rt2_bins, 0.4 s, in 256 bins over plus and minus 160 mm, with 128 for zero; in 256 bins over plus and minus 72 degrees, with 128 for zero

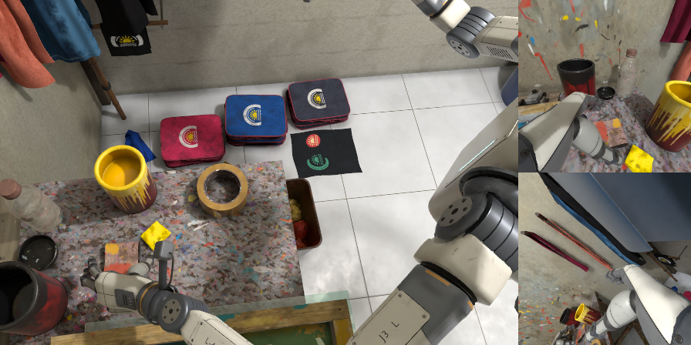R 555 -103 1048, -4 100 -9, 99 3 -12, 96, tips 15 -12 123, 21 106 124, 4 106 125, -13 107 122, -28 104 102. L 485 468 834, 51 -37 -78, -66 -75 -8, 92, tips 15 7 124, 24 -100 125, 6 -100 125, -10 -40 66, -21 -39 59. Camera 208 472 1658, 21 -35 -91, -79 -61 5

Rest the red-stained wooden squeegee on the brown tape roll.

0 128 128 128 128 128 128 0 128 128 128 128 128 128 128 128 128 128 128 128 128 128 128 132 136 117 127 127 126 12 128 128 128 128 128 128 128 128 128 128 128 128 128 128 128
